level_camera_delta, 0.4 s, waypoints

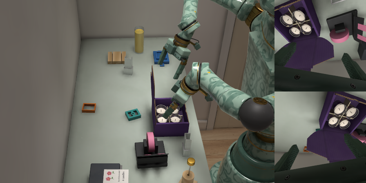R 137 955 1256, -36 91 -22, 51 0 -86, 110. L 138 957 1024, -39 90 19, -47 -1 -88, 110. Base. Camera 1170, 0 65 76, 100 0 0

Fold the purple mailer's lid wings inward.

R491501500500496501500 L500500500 B500500500
